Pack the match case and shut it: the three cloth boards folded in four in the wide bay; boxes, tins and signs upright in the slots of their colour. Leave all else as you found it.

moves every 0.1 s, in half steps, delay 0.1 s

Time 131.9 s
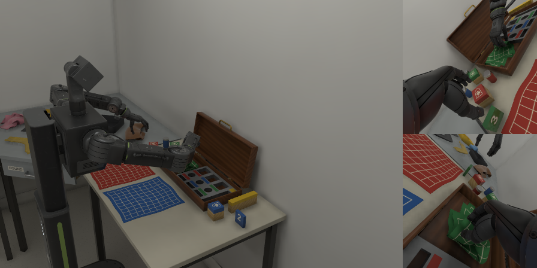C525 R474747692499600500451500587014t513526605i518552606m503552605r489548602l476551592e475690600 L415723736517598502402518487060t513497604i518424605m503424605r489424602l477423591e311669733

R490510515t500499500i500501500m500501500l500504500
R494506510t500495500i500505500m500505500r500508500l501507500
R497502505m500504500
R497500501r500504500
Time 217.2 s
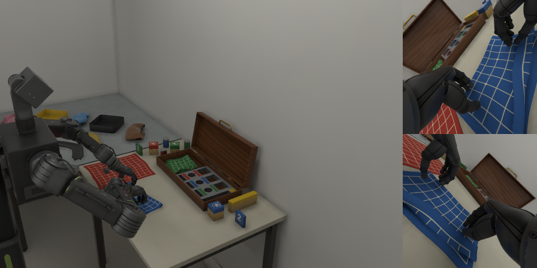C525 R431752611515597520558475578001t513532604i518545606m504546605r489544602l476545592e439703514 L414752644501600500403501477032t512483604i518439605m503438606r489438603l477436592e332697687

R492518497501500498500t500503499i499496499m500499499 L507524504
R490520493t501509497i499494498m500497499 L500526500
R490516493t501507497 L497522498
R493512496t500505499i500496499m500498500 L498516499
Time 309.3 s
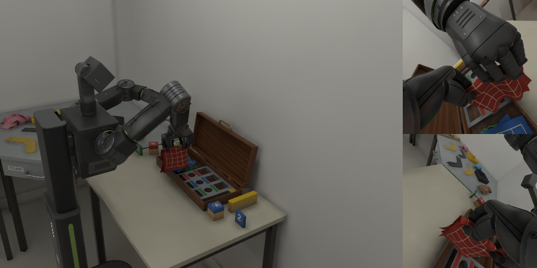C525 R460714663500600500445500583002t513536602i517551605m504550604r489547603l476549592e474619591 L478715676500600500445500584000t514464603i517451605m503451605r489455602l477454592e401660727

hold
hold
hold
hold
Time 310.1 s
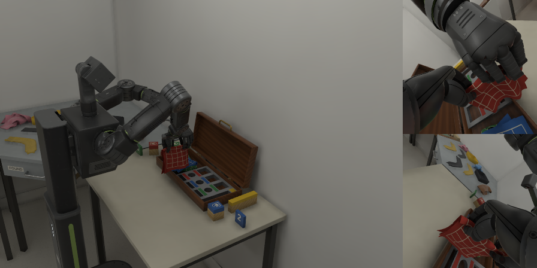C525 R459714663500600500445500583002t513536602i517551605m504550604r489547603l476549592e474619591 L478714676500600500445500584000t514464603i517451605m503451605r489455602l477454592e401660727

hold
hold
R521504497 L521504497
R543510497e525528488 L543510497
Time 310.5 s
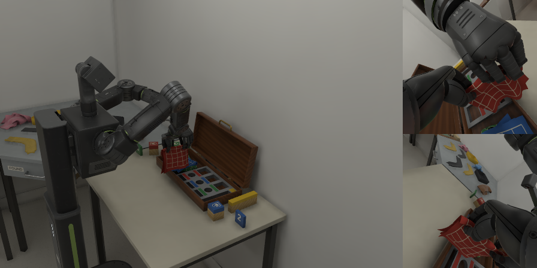C525 R459714663500600500445500583002t513536602i517551605m504550604r489547603l476549592e474619591 L478714676500600500445500584000t514464603i517451605m503451605r489455602l477454592e401660727

R563514496e534540484 L563514496
R570516496e535542483 L568516495
R571518494e532540485 L571516494
R568516495e529540488 L568516495
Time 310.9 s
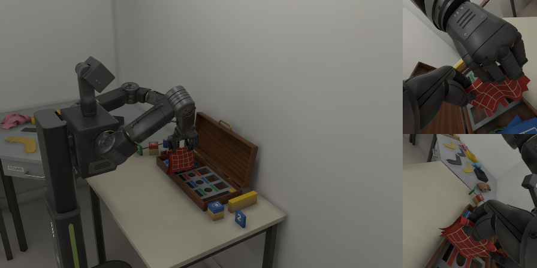C525 R468716663500600500445500583002t513536602i517551605m504550604r489547603l476549592e479624589 L487716675500600500445500584000t514464603i517451605m503451605r489455602l477454592e408663723

R567516496e529544488 L567516496
R569516497e529548488 L567516496
R569518497e530552486 L570516496
R566516498e527550489 L564516497
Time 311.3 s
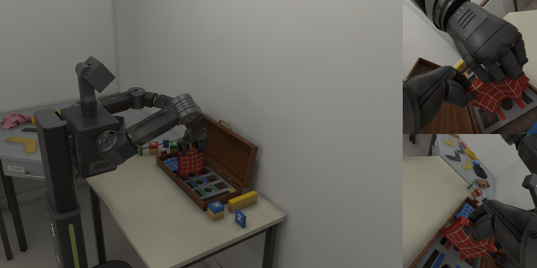C525 R480719663500600500445500583002t513536602i517551605m504550604r489547603l476549592e483631586 L498719675499600500445500584000t514464603i517451605m503451605r489455602l477454592e417667714

R543518504500502500500e521544497 L541518503
R514520512e514536507 L512520510
R492520519e511530517 L492520519
R483522522e508526520 L482522524
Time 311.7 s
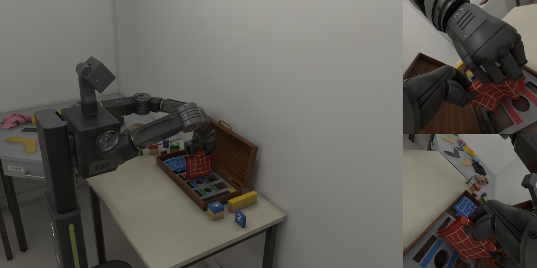C525 R488723663499600500445500584002t513536602i517551605m504550604r489547603l476549592e487638585 L507723675499600500445500584000t514464603i517451605m503451605r489455602l477454592e423670706

R482522524e507526522 L482522524
R483522522e506526520 L483524522
R484522521e506528520 L484522521
R483520522e505526522 L483522522
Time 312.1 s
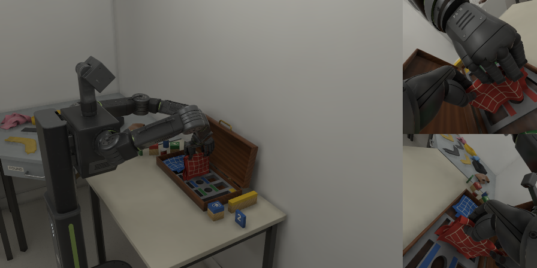C525 R486727667500600500445500584002t513536602i517551605m504550604r489547603l476549592e488642588 L504726679500600500445500584000t514464603i517451605m503451605r489455602l477454592e421672709

R481520521e503524524 L480520523
R480518523 L479518525
R480518523 L479516525
R481518526 L482516524
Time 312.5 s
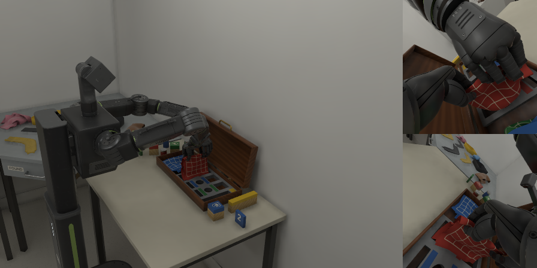C525 R483730670500600500445500584002t513536602i517551605m504550604r489547603l476549592e488645592 L502730683500600500445500584000t514464603i517451605m503451605r489455602l477454592e418674712

R481516526 L482516524
R481516526 L482516524
R482516524 L481516526
R482516524 L481516526
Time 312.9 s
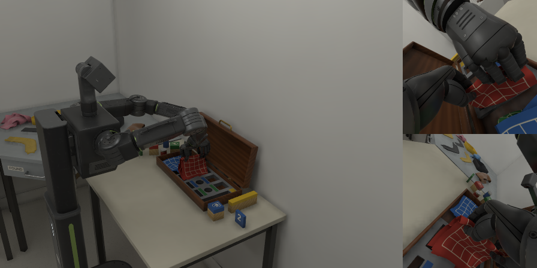C525 R481733675500600500445500584002t513536602i517551605m504550604r489547603l476549592e488647596 L499733687500600500445500584000t514464603i517451605m503451605r489455602l477454592e416676715

R482516524 L480518523
R482518524 L481518526
R480518527498500499500 L481516526498500499500
R479516529 L479516529
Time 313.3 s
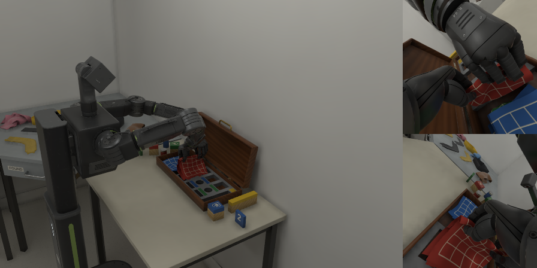C525 R478736679500600500445500584002t513536602i517551605m504550604r489547603l476549592e487649601 L497736691500600500445500584000t514464603i517451605m503451605r489455602l477454592e413678717

R477516531498500496500 L476516530497500498500
R476518530498500496500e490522534 L476518530497502498500e485512512
R477518531498500496500e493528529 L476518530497500498500
R477518531497500498500e493532529 L477518531497500498500
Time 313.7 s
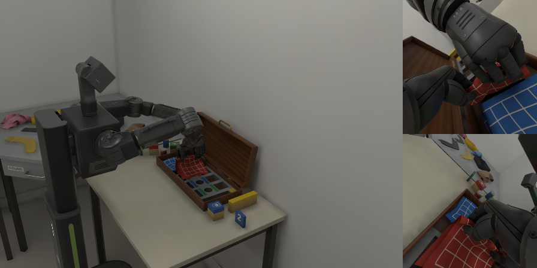C525 R474740685501600498445502584002t513536602i517551605m504550604r489547603l476549592e485652608 L493740697501600498445502584000t514464603i517451605m503451605r489455602l477454592e409680721

R477518531497500498500e492534531 L477518531497500498500
R477516531497500498500e489530531 L477516531497500498500
R478514526497500498500e490526527 L479514529497500498500
R479510525497500498500e488520526 L479510525497500498500
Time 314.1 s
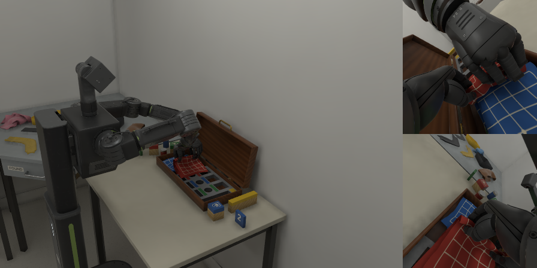C525 R471742689502600496445504584002t513536602i517551605m504550604r489547603l476549592e484655612 L490742701502600496445504584000t514464603i517451605m503451605r489455602l477454592e406682723

R483510522498500496500e489520524 L481510521497500498500
R484510521e489520524 L481510521497500498500
R484508521499500497500e489520524 L484510521
R482508520497500498500e488520521 L484508521497500498500
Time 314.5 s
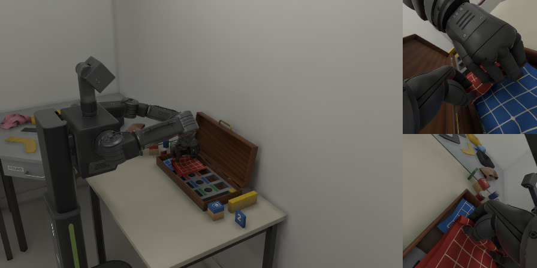C525 R468744693504600494445507583002t513536602i517551605m504550604r489547603l476549592e482658616 L487744706504600494445507583000t514464603i517451605m503451605r489455602l477454592e403684725

R484508521e486520525 L484508521
R484508521e487522523 L483508522497500498500
R483508522499500497500e487524523 L483508522
R482508520498500496500e487524523 L483508522497500498500
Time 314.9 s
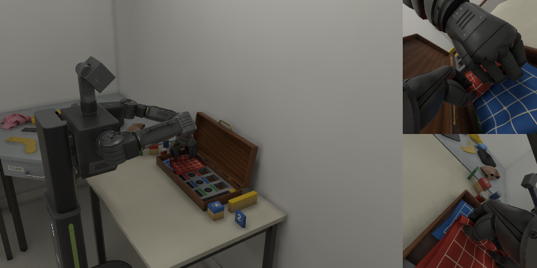C525 R466746697504600492445509583002t513536602i517551605m504550604r489547603l476549592e480661620 L485746709505600492445509583000t514464603i517451605m503451605r489455602l477454592e401685726

R482508520e487522520 L483508518
R486508517e488522518 L485508516
R486508517498500499500e487524520 L485508516498500499500
R486506517498500499500e488526518 L486506517497500498500
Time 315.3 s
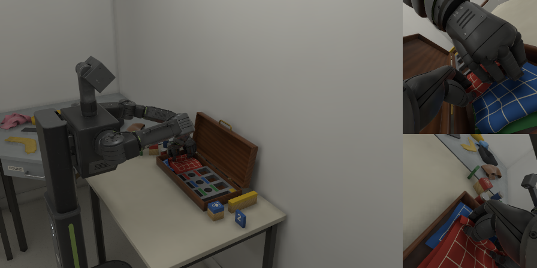C525 R463748701506599491445511583002t513536602i517551605m504550604r489547603l476549592e477664623 L482748713506599491446511583000t514464603i517451605m503451605r489455602l477454592e399686727

R486506517497500498500e486524517 L486506517
R485508516e486524517 L486506517
R486506517e486522517 L486508517498500499500
R487506516499500497500e487522516 L486506515e503510499
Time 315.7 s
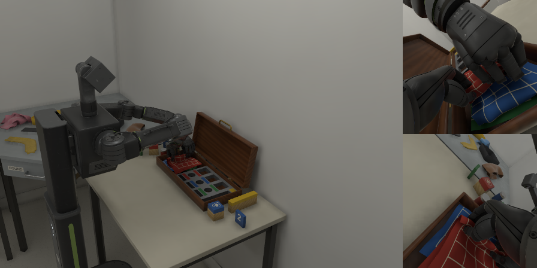C525 R461749704507599489445513583002t513536602i517551605m504550604r489547603l476549592e475667626 L480749716507599489446513583000t514464603i517451605m503451605r489455602l477454592e397688727

L489504510498500499500
L495500504
hold
hold
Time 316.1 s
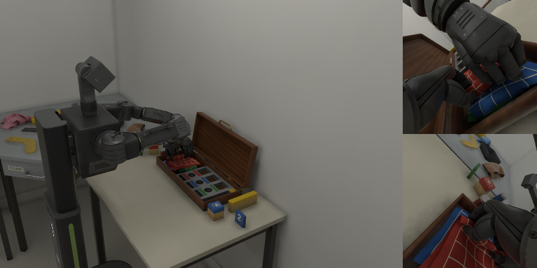C525 R460750706508599489446514583002t513536602i517551605m504550604r489547603l476549592e474669627 L478750719507599488446514583000t514464603i517451605m503451605r489455602l477454592e396689728

hold
hold
hold
L498498496
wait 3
Lt501489495
Lt501489496
R498498496499500502500t501509497i500493498e502516497 L499496497t501491497i500508498m500503499
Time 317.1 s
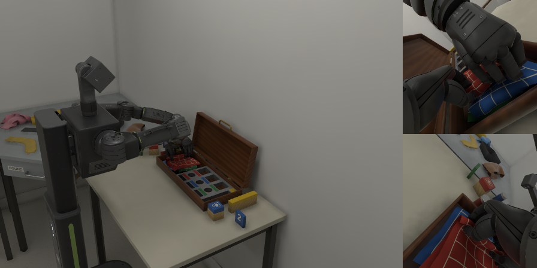C525 R460750706508599489446514583002t513536602i517551605m504550604r489547603l476549592e474669627 L478750719507599488446514583000t514464603i517451605m503451605r489455602l477454592e396689728

Rt500502499i500496499m500499500r500501499l500502500e503518495 Lt500497499i500504499m500501500r500498500l500497500
Rt500493502i500501500m499502501r500505499l500505500 Lt499507501i500498500m500497500r500493500l500494500
R499498497t499490502i500502500m499503501r501506500l500506500e502516497 Lt499510501i500496500m500495500r500492500l501493500
Rt499489503i501503501e501512498 Lt499510501i500495500l500493500
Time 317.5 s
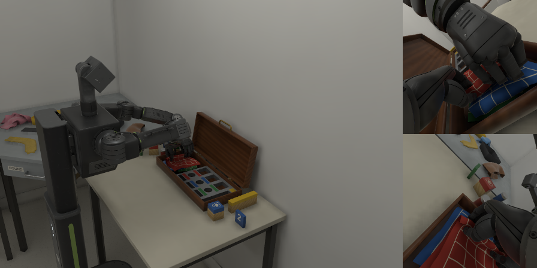C525 R460750706507599488445514583005t513533603i517551605m503551605r489550602l477552592e474671627 L479750719507599488446514583004t513467603i518451605m503450605r489451602l477450592e396688728

Rt499493501 Lt500506501l500496500
Rt500498500i500501500r500501500 Li500499500
hold
Rt500498500i500502500m500503500r500503500l500503500 Lt500502500i500498500m500498500r500497500l500497500
Re500510500
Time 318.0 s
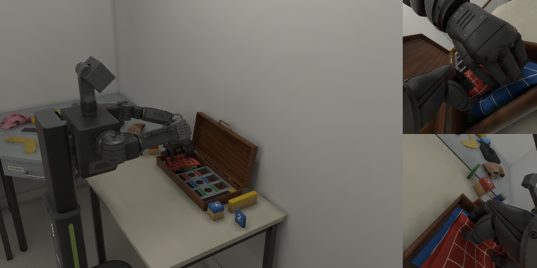C525 R460750706507599488445514583015t512525604i517553605m503553605r490553602l476555592e475671626 L479750719507599488446514583016t513475605i518447605m503446605r489447602l477445592e396689728

Rt500498500i500502500
L498498496
Rt500497500i500503500m500503500r500503500l500503500e500510500 Lt500503500i500497500m500497500r501497500l500497500
Re501514498
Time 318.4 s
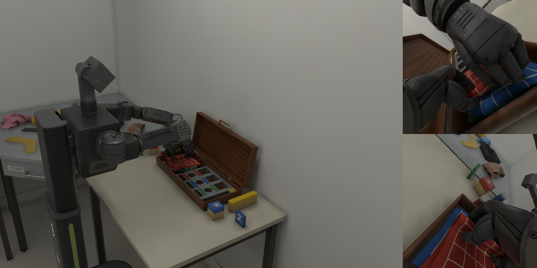C525 R460750706507599488445514583020t512523604i518556605m503556605r490556603l477558592e475672626 L479750719507599488446514583020t512477604i518445605m503445605r489444602l477442592e396689728

Lt500502500r500498500l500498500
hold
Rt500497500i500503500m500502500r500503500l500503500 Lt500503500i500497500m500497500r500498500l500497500
Re501514498
